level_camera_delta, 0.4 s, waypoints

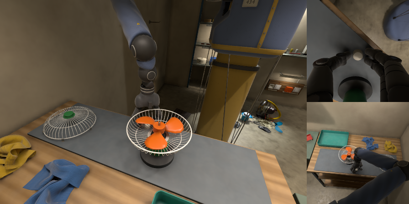R -13 456 551, 1 100 1, 96 -2 28, 37, tips 0 -30 176, 15 30 178, -15 29 178. Base. Camera 490, 2 51 86, 100 -4 0

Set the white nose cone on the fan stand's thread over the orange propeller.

R500501499500500500485t500509500i500490500m500491500
